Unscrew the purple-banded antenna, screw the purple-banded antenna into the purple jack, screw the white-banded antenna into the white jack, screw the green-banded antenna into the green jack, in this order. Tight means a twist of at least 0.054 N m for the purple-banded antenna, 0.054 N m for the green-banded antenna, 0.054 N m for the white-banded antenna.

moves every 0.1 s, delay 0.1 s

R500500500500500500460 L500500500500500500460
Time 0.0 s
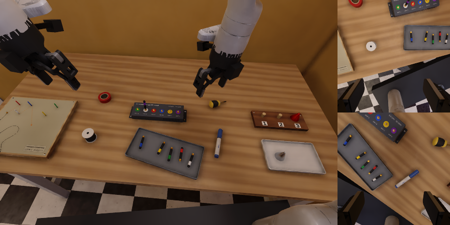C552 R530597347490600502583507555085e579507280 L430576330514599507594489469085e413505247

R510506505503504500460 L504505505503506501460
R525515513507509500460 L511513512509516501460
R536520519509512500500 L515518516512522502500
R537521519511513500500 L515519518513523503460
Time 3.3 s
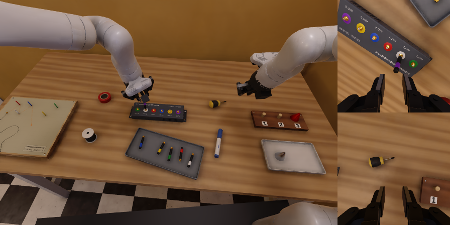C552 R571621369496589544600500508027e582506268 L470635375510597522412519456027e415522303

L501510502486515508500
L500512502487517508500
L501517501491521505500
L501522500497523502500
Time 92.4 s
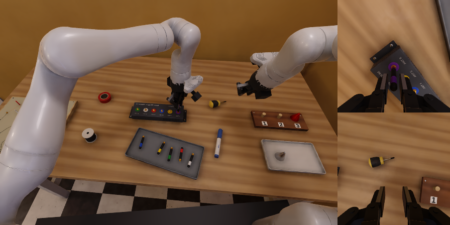C552 R571621369496590544600500508027e582506268 L508645373500600500444500417018e451547322

L500500500500466500500e521491481
L500500500501465500500e522493481
L500499500501467500500e521495482
L500499500500471500500e520498484
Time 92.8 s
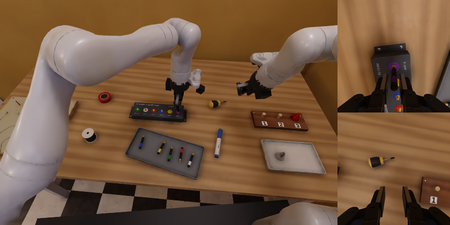C552 R571621369496590544600500508027e582506268 L508645373500600500488500401018e458545316

L499500501500473500500e516500488
L500500500500473500500
L501500500500473500500
L500500500500473500500
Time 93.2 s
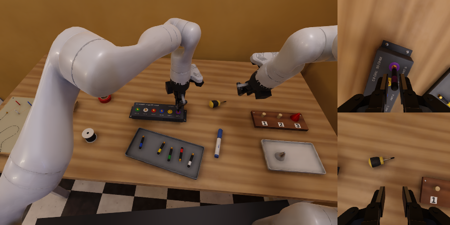C552 R571621369496590544600500508027e582506268 L508645373500600500532500405018e465544310

L499501500500473501500
L499501500500473501500
L501501499500474500500
L501500500500473500500
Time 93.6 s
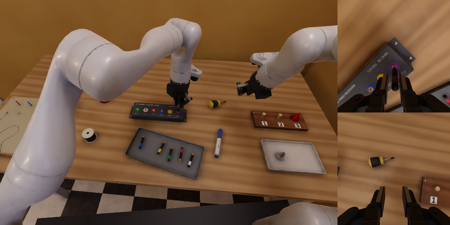C552 R571621369496590544600500508027e582506268 L508645373500600500572500431018e468545308

L500500500500473500500
L500500500500473500500
L500500500500473500500
L500500500500473500500
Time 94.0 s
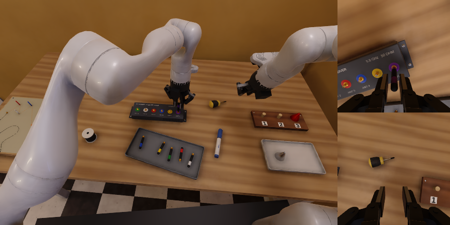C552 R571621369496590544600500508027e582506268 L508645373500600500593500462018e470545307

L499501500500473500500
L500501500500474500500
L500500500500474501500
L500500500500473501500
